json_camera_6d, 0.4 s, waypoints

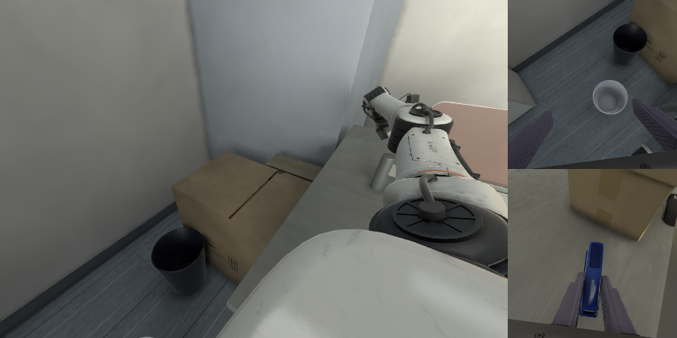R 553 -37 713, 64 72 29, -26 55 -80, 25. L -428 222 124, -18 53 83, 90 -25 36, 128. Base. Head -54 34. Camera 452, 0 -82 -57
{"right": {"position": [0.553, -0.037, 0.713], "rotation": [0.728, -0.433, -0.531, -0.258, 0.546, -0.797], "gripper": 0.025}, "left": {"position": [-0.428, 0.222, 0.124], "rotation": [-0.399, -0.809, 0.432, 0.898, -0.251, 0.360], "gripper": 0.128}, "base": [0.000, 0.000, 0.000], "head": [-0.949, 0.601]}

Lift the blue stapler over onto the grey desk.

{"right": {"position": [0.405, -0.086, 0.747], "rotation": [0.754, -0.515, -0.407, -0.056, 0.567, -0.822], "gripper": 0.021}, "left": {"position": [-0.428, 0.222, 0.124], "rotation": [-0.399, -0.809, 0.432, 0.899, -0.252, 0.360], "gripper": 0.128}, "base": [0.000, 0.000, 0.000], "head": [-0.949, 0.601]}
